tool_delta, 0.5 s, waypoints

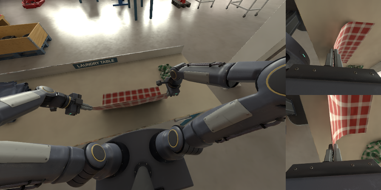R 171 544 352, -1 100 7, -20 -7 98, 2. L -330 544 250, 43 89 16, -20 -8 98, 2. Base. Head -12 57. Camera 1570, 0 84 54, 100 0 0

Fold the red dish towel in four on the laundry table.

R501432539507500500498 L518433534507501497498 B500500500 E499499
